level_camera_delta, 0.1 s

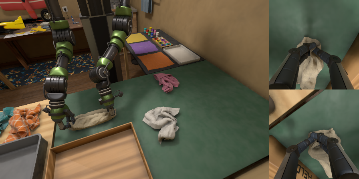R -366 571 330, 0 100 0, 10 0 99, 0, tips 0 -6 145, 12 -1 145, -12 6 147. L -152 573 402, 0 100 1, 42 0 -91, 0, tips 0 3 144, 12 -3 147, -12 -7 148. Base. Camera 600, -3 70 72, 100 4 0

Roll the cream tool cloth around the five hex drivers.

R500503500t500527484i500483490m500476487 L499503500t500476484i500520489m500524487 B500500500
